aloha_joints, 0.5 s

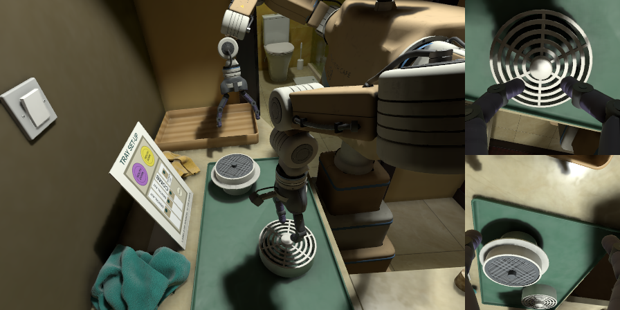R joints 122 19 -126 104 -43 26 -12, 388 -119 155, -4 26 -96, -99 -17 0, 124, tips 0 -71 146, 0 70 147. L joints 116 48 -123 129 -69 4 -87, 308 312 98, 0 0 -100, 28 -96 0, 36, tips 0 26 146, 0 -26 147. Torso joints 505. Base. Camera 408 677 597, 2 -80 -60, -99 5 -10
[2.028, 0.845, -2.146, 2.251, -1.209, 0.069, -1.522, 0.28, 0.000, 0.026, 0.146, 0.000, -0.026, 0.147, 2.132, 0.335, -2.202, 1.812, -0.746, 0.457, -0.204, 0.98, 0.000, -0.071, 0.146, 0.000, 0.070, 0.147, 0.505, 0.000, 0.000, 0.000]

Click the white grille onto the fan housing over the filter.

[1.925, 0.835, -2.172, 2.202, -1.161, -0.027, -1.563, 0.28, 0.000, 0.027, 0.146, 0.000, -0.026, 0.147, 2.132, 0.335, -2.202, 1.813, -0.746, 0.457, -0.204, 0.98, 0.000, -0.071, 0.147, 0.000, 0.070, 0.147, 0.505, 0.000, 0.000, 0.000]
